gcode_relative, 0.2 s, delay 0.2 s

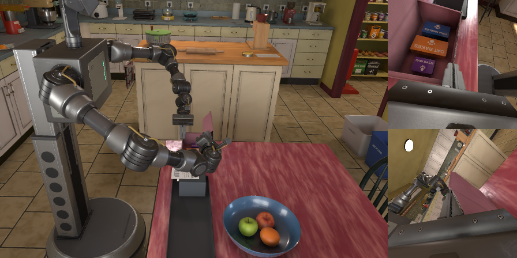R 617 -73 179, -1 100 0, 71 1 -70, 2. L 495 98 60, 1 -75 -66, -100 -1 0, 2. Base. Camera 553 -1214 832, 0 88 -48, 100 2 3

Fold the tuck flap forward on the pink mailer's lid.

T1 G91 G1 X-1.7 Y-0.3 Z1.3 A0.3 B4.8 C0.2 S16.8
T2 G91 G1 X0.0 Y0.0 Z0.0 A0.0 B0.0 C0.0 S0.3
